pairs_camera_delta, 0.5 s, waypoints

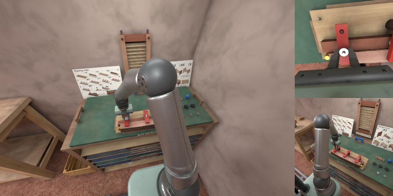R -154 147 719, 0 73 69, 98 -13 13, 23. Base. Camera 718, 0 -72 -69

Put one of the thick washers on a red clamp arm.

position x=+0 y=+6 z=+5 rotation rx=+0.1 ry=+0.0 rz=+0.0 grip=+16
